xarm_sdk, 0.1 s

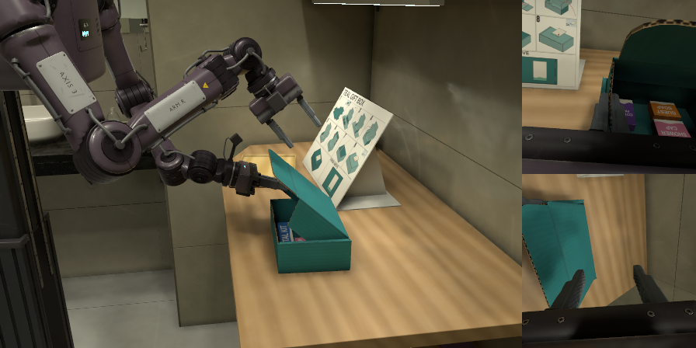R 571 -10 279, 60 1 -80, 80 1 60, 65. L 535 88 115, 96 3 -28, 4 -100 2, 2. Base. Camera 465 -1031 556, 1 94 -34, 100 -2 -3
right.set_servo_cartesian([570.8, -10.1, 278.8, 142.9, -0.1, 90.5])
right.set_gripper_position(500)
left.set_servo_cartesian([534.7, 88.0, 115.3, 175.0, -73.6, 7.1])
left.set_gripper_position(17)
base.move(0.0, 0.0, 0.0)

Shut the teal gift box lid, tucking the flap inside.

right.set_servo_cartesian([563.2, -11.2, 270.3, 142.9, -0.1, 90.7])
left.set_servo_cartesian([534.8, 88.6, 113.6, 174.9, -73.1, 7.2])
left.set_gripper_position(26)
